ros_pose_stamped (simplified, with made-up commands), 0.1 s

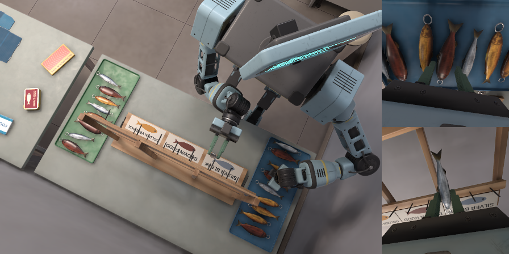R 462 37 360, 99 17 0, -17 99 1, 25. L 351 331 36, -2 1 -100, 100 -3 -2, 48. Base. Camera 601 25 1447, -15 -11 -98, -59 81 0
right_pose: {position: {x: 0.4620, y: 0.0366, z: 0.3597}, orientation: {x: -0.056, y: 0.705, z: 0.063, w: 0.704}}
right_gripper: {position: 0.0251}
left_pose: {position: {x: 0.3508, y: 0.3307, z: 0.0360}, orientation: {x: -0.718, y: -0.696, z: 0.002, w: 0.010}}
left_gripper: {position: 0.0484}
base: {forward: 0.0000, left: 0.0000, turn_left: 0.000}

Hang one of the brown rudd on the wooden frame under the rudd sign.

right_pose: {position: {x: 0.4662, y: 0.0475, z: 0.3587}, orientation: {x: -0.057, y: 0.705, z: 0.064, w: 0.704}}
right_gripper: {position: 0.0224}
left_pose: {position: {x: 0.3505, y: 0.3306, z: 0.0263}, orientation: {x: -0.718, y: -0.696, z: 0.002, w: 0.010}}
base: {forward: 0.0001, left: -0.0001, turn_left: 0.000}
